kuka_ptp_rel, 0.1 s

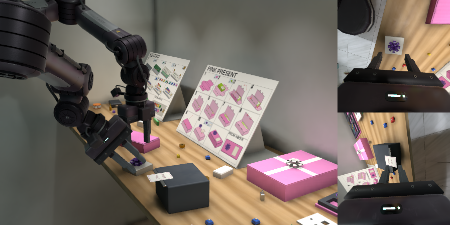R joints 90 27 -112 112 -53 -48 65, 516 -30 902, 66 12 -74, -73 -13 -67, 24. L joints 101 32 -122 88 -64 11 94, 528 192 877, 0 -1 -100, 78 62 0, 64. Torso joints 739. Base. Camera 505 -863 1265, 11 96 -27, 99 -12 -2

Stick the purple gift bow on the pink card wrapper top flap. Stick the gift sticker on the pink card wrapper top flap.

R: PTP_REL {A1 -0.61, A2 0.21, A3 -3.03, A4 0.63, A5 6.16, A6 -4.97, A7 -2.93}
L: PTP_REL {A1 -0.82, A2 -0.08, A3 -0.13, A4 -0.32, A5 0.56, A6 -0.51, A7 -0.13}
